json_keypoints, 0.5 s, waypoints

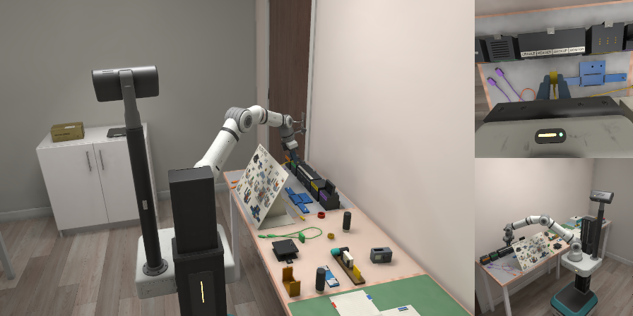R 484 -581 160, 0 -28 -96, -100 -2 1, 14. Base. Camera -1119 49 900, 90 -18 -39, -21 -98 -3
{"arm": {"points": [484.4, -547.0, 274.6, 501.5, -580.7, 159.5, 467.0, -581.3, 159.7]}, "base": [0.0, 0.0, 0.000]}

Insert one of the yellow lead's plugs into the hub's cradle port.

{"arm": {"points": [543.8, -542.0, 193.9, 554.3, -580.5, 80.3, 534.3, -580.8, 80.3]}}
